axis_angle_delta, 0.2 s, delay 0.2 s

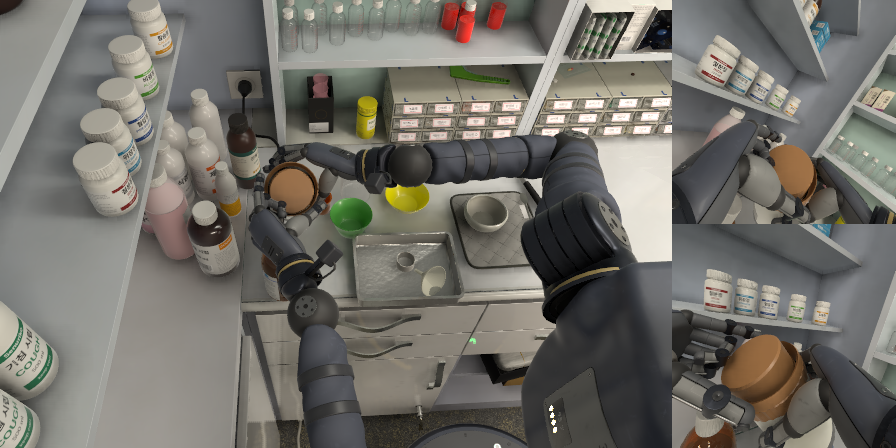R 442 -480 194, 68 11 -73, 63 -60 49, 93, tips 14 -10 123, 20 101 126, 4 96 126, -13 96 122, -28 98 105. L 439 -425 249, -29 -94 -19, -89 34 -30, 67, tips 15 9 124, 15 -102 125, 6 -43 74, -10 -40 66, -22 -39 60. Camera 403 120 884, -5 -60 -80, -100 6 1

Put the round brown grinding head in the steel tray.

right position: -0.2 0.1 0.4; rotation: -0.99 -0.04 -0.16 0.6; gripper: 7.8; thumb: 0.2 4.1 0.3; index: 0.2 -1.2 0.3; middle: 0.0 -1.0 0.0; ring: 0.0 -0.2 0.0; little: 0.0 0.0 0.0
left position: -0.1 0.1 0.1; rotation: -0.60 -0.77 0.21 0.1; gripper: 5.4; thumb: 0.0 -0.8 0.1; index: 0.0 1.1 0.1; middle: 0.0 0.0 0.0; ring: 0.0 0.0 0.1; little: 0.0 0.0 0.0
